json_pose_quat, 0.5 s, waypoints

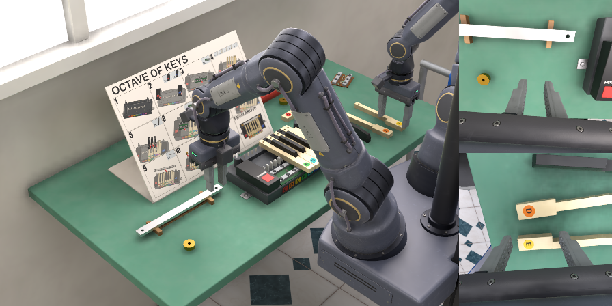R 311 -303 35, -1 0 -100, 100 1 -1, 68. L 383 295 106, -1 0 -100, -7 -100 0, 25. Base. Camera -578 1160 1132, 59 -56 -59, -70 -72 -2
{"right": {"position": [0.311, -0.303, 0.035], "rotation": [0.002, -0.704, -0.711, 0.002], "gripper": 0.068}, "left": {"position": [0.383, 0.295, 0.106], "rotation": [0.000, 0.999, -0.033, -0.004], "gripper": 0.025}, "base": [0.000, 0.000, 0.000]}

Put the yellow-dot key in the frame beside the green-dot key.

{"right": {"position": [0.310, -0.302, 0.017], "rotation": [-0.002, -0.704, -0.710, 0.000]}}
